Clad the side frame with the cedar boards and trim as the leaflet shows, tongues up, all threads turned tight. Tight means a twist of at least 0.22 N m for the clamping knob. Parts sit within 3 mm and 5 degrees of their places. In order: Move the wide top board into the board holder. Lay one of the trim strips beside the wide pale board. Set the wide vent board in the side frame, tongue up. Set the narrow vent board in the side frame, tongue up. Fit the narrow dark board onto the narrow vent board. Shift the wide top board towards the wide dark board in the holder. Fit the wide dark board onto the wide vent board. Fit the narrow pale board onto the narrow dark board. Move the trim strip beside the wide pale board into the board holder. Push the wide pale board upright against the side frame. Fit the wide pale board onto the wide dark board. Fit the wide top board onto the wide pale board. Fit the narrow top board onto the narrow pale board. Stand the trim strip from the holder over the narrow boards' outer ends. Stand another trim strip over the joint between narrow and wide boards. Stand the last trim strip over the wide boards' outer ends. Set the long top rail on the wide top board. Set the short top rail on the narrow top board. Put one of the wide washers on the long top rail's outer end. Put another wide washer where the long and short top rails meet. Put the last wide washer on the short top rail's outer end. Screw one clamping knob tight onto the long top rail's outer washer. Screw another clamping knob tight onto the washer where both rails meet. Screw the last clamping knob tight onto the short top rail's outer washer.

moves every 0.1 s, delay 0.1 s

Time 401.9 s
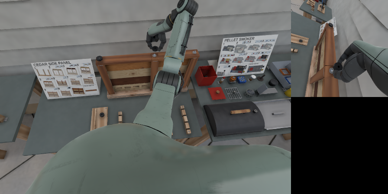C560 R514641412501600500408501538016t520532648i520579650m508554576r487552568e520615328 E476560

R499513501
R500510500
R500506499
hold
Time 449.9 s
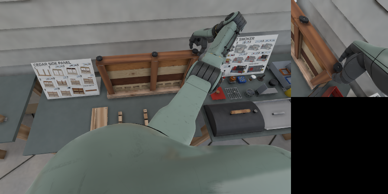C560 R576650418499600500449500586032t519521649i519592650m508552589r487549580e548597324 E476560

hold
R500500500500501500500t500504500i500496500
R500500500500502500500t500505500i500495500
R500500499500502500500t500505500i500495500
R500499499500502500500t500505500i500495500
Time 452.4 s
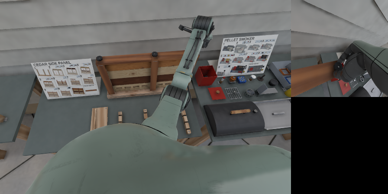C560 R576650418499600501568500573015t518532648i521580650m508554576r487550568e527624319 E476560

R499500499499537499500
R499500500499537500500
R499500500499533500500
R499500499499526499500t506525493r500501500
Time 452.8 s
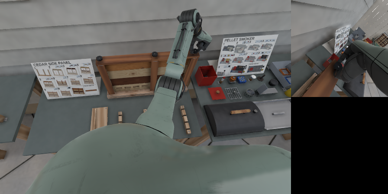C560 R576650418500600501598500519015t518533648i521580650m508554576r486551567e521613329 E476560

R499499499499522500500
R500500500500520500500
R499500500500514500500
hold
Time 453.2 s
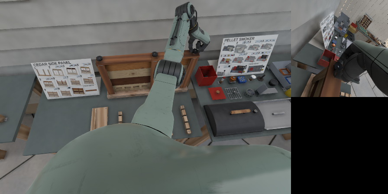C560 R576650418500600501599500487015t519533648i521580650m508554576r486552567e521600335 E476560

hold
Rt506524493
Rt506522494i502479494
Rt503510498i501491498
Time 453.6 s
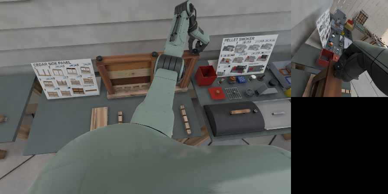C560 R576650418500600501599500484015t519533648i521580650m508554576r486552567e520600336 E476560

R500500500500499500500t499500500i501500500
R500500500500498500500t499499500i501500500
R500500499500498500500i500500499
R500500499500498500500t500500499i499500500
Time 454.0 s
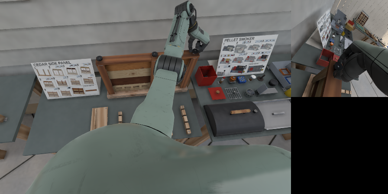C560 R576650418500600501599500486018t519531649i522583650m508554576r486552567e521600335 E476560

R500500500500497500500t500499500i500501500
R500500500500491500500t500498500i500502500
R500499500500482500500t500498500
R500500499500477500500t500499500
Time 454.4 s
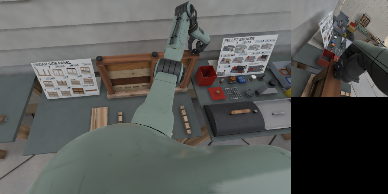C560 R576650418500600500600500493021t519530649i521584650m508554576r486552567e521605333 E476560

R500500499500476500500t500498500m500499503r500499502
R500500500500472500500i499499500m500498508r501497507
R500500500500467500500m500498509r501497508
R501500500500464500500t501500500i499500500m500499508r501498508
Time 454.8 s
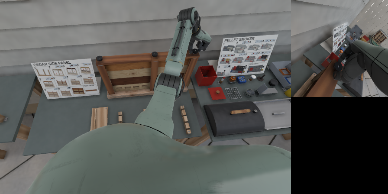C560 R576650418500600500593500538022t519527649i520585650m508552581r486550572e523620324 E476560

R501500500501463501500m500500506r500499506
R500500500501463501500m500500503r500500504
R500500500500463501500m500501502
R500500500500463501500m500501502
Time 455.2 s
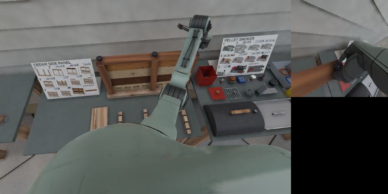C560 R576650418500600500558500581022t519527649i520585650m508552588r487548579e529624318 E476560

R501500500501463501500
R501499500501464501500
R501499500500464501500
R500500500500467501500
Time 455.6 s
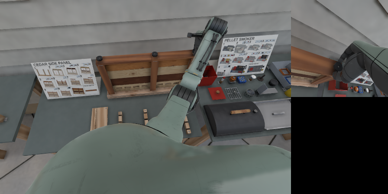C560 R576650418501600500513500599022t520527649i520585650m508553590r487549579e536621317 E476560

R500500500500472501500
R500500500500475501500
R499499500500477501500
R500499500500486501500
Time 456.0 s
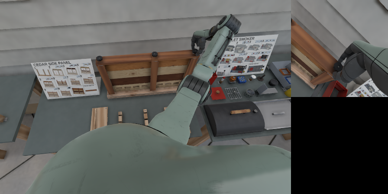C560 R576650418500600500464500593022t520527649i520585650m508553590r487549579e545606321 E476560

hold
hold
R499500499500500500500
Rt500501500
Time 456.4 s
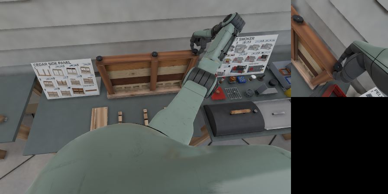C560 R576650418499600500457500590022t520527649i520585650m508553590r487549579e546603322 E476560

R500500500500501500500t500505500i500496500
R500500500500502500500
R500500500500502500500t500504500i500496500
R499500500500502500500t500499500i500496500
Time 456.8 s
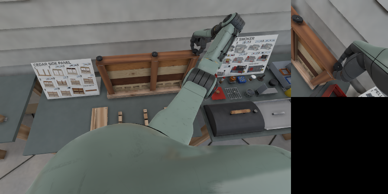C560 R576650418500600500458500591017t520531649i520582650m508553590r487549579e546604322 E476560

R499500500500503500500t500501500i500499500
R500500500500503500500t501510498i501492498m500500498r500500499
R500500500500502500500t502520495i503483495m500499496r500500496
R500500500500504500500t503526492i504477493
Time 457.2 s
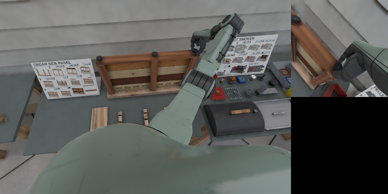C560 R576650418499600500462500592016t519531649i520580650m508553589r487549579e545606321 E476560

R500499500500513500500m500500496r500500496
R499499500500522500500i503477493m500500496r500500497
R499499500500527500500m500500496r500500497
R500499500500530499500m500500496r500500497
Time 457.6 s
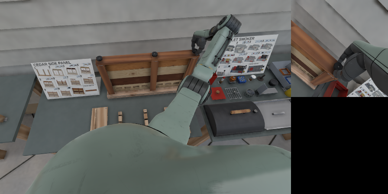C560 R576650418499600500485500599013t519533648i521579650m508552583r487549574e540616318 E476560

R500499500500530499500m500500496r500501497
R500499500500527500500
R500499500500525500500m500500497r500501497
R500499500499524500500
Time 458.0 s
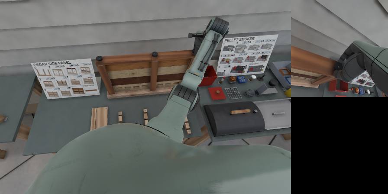C560 R576650418499600501527500596013t517533648i520579650m509552579r487550570e533623316 E476560

R500499499499523499500t506525493m500501498r500501498
R500499499500523499500
R500499499500524500500m500502499r499502499
R500499499499524500500
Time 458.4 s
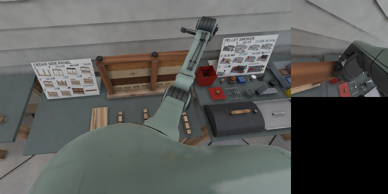C560 R576650418499600501559500581014t516533648i521579650m509553577r487551568e528624318 E476560

R500499499499520499500t509525493
R500499499500514499500
R501499498500510500500
R501499498499508500500t511525492i503478493
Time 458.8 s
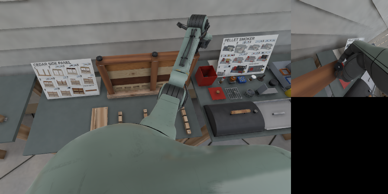C560 R576650418500600501577499564014t515533648i521579650m509554576r486552567e525623320 E476560

R500499498499508500500
R500499498500509500500
R500499498500509500500t512525493
R500499499500498500500
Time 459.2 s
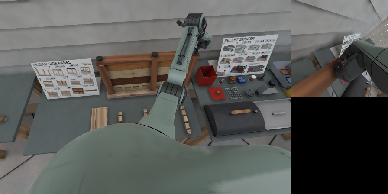C560 R576650418500600501584500555014t515533648i522579650m509554576r486552567e524622321 E476560

Rt513525492
hold
hold
hold
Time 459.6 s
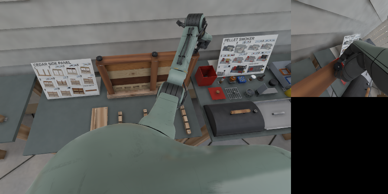C560 R576650418500600501582499557014t517533648i522579650m509554576r486552567e524623321 E476560

Rt509518495i501484495
Rt503505499i500495499
Rt500499500i500501500
hold
R499499499t501500500i500501500
Rt501500500
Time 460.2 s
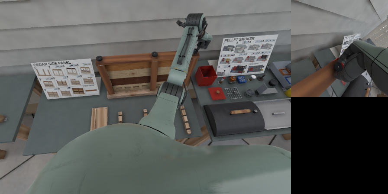C560 R576650418500600501582500557018t516531648i522581650m509554576r486552567e524622321 E476560

Rt501497500i500502500
Rt501496500i500503500
Rt500497500
Rt500498500i499501500m500499503r500499502
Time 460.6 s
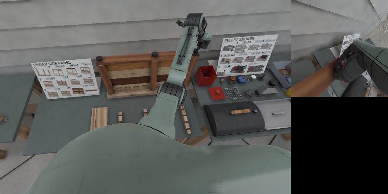C560 R576650418500600501583500556021t517529648i522584650m509554576r486552567e524622321 E476560

R500499500t501499500m500498508r501497507
Rt502500500i499500500m500498509r501497508
R500499500i499500500m499499508r500498508
Rm499500505r500499505
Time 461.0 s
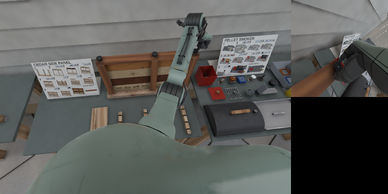C560 R576649418500600501583500556022t518527648i521585650m509552583r487549573e524622321 E476560

Rt501500500r500500504
Rm500501502
hold
R500497500t500498500i499502500m500500502
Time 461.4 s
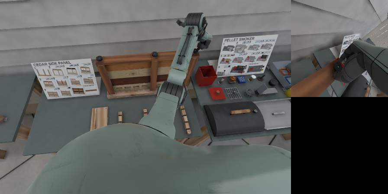C560 R576649418500600501583500556022t519527648i520585650m508553588r487549580e524622322 E476560

R500486500t500494500i499506500m500500501
R500475497t500491500i499509500
R501469485t500489500i500510500
R503471471t500489500i500510500
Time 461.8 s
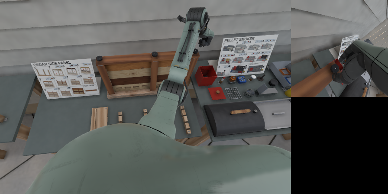C560 R576642417500600501583499556033t519520649i519592650m508552589r487549580e525621322 E476560

R504482459t500489500i500511500
R505494451t500489500i500511500
R506502448t500490500i500510500
R506504451
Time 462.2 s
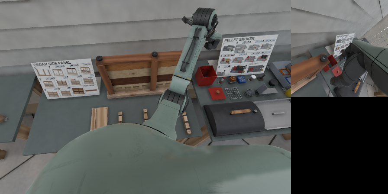C560 R578635398500600502583499556054t519507649i519606650m508553589r487549580e526628316 E476560

R504504461
R503503473
R501502486
hold
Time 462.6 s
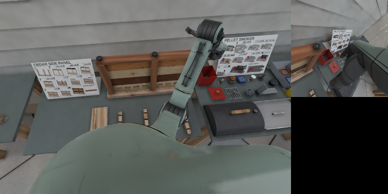C560 R579636383500600502583499556060t519502649i519610650m508553589r487549580e527638306 E476560

R500501500
hold
hold
hold
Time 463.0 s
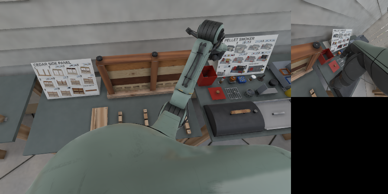C560 R579637383500600501583500556060t519502649i519610650m508553589r487549580e527637306 E476560

hold
hold
hold
hold
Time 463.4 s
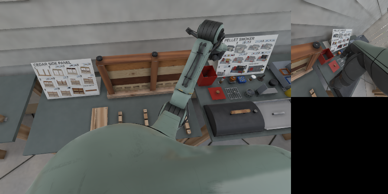C560 R579637383500600501583500556060t519502649i519610650m508553589r487549580e527637306 E476560

hold
hold
hold
hold
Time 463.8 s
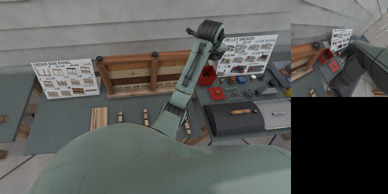C560 R579637383500600501583500556060t519502649i519610650m508553589r487549580e527637306 E476560

done
